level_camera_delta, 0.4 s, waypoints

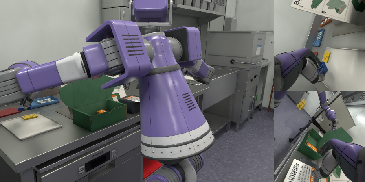R -21 292 1189, -28 95 13, -78 -14 -61, 58, tips 15 11 124, 21 83 125, 4 83 125, -13 84 122. L -524 339 979, -43 89 -13, 30 0 -95, 31, tips 15 -25 124, 21 -71 126, 4 -70 125, -13 -66 122. Base. Camera 1344, 0 26 97, 100 -1 0

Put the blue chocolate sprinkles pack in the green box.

R500499500500500500501t500500500i500500500m500500500r500500500 L578439477500536499484t501488498i500510498m500504499r500502500
